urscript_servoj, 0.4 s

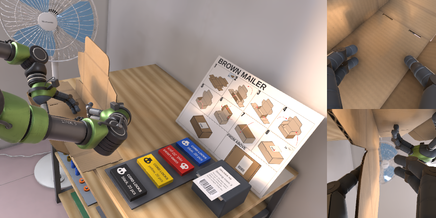R joints 3 11 49 -75 45 -44, 564 -38 885, 13 95 -28, -99 12 -3, 43, tips 0 -31 145, 12 29 147, -12 29 147. L joints 2 8 55 52 -89 -6, 492 61 802, 42 -62 -66, -86 -50 -8, 79, tips 0 49 146, 12 -48 147, -12 -48 147. Torso joints 768. Base. Camera 146 -711 1433, 61 57 -56, 74 -65 15
servoj([0.0533, 0.1951, 0.8467, -1.3057, 0.7940, -0.7638]) # right
rq_move(169) # right
set_thumb([0.000, -0.031, 0.145]) # right
set_index([0.012, 0.029, 0.147]) # right
set_middle([-0.012, 0.029, 0.147]) # right
servoj([0.0368, 0.1419, 0.9581, 0.9066, -1.5458, -0.1048]) # left
rq_move(95) # left
set_thumb([0.000, 0.049, 0.146]) # left
set_index([0.012, -0.048, 0.147]) # left
set_middle([-0.012, -0.048, 0.147]) # left
set_torso([0.768])
set_base([0.000, 0.000, 0.0000])

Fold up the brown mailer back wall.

servoj([-0.0158, 0.1423, 0.9030, -1.3095, 0.5956, -0.8895]) # right
rq_move(164) # right
set_thumb([0.000, -0.032, 0.145]) # right
set_index([0.012, 0.030, 0.147]) # right
set_middle([-0.012, 0.031, 0.147]) # right
servoj([0.0327, 0.1519, 0.9307, 0.9022, -1.5225, -0.1125]) # left
set_thumb([0.000, 0.045, 0.146]) # left
set_middle([-0.012, -0.055, 0.147]) # left
